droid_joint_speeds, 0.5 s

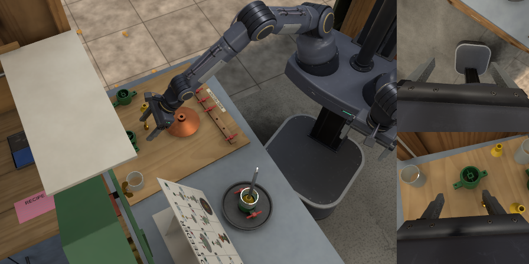R joints 2 58 -36 71 10 10 6, 680 -466 104, 55 -33 -77, -52 -86 0, 76. L joints -20 15 -3 102 -20 70 25, 413 162 301, 0 0 -100, 0 -100 0, 110. Torso joints 585. Base. Camera 1156 147 1306, -41 -33 -85, -62 78 0

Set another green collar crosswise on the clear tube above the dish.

[0.11, 0.16, -0.05, -0.28, 0.04, 0.11, 0.08, 0.31, 0.00, 0.00, 0.00, 0.00, 0.00, 0.00, 0.00, 0.00, 0.000, 0.000, 0.000, 0.000]
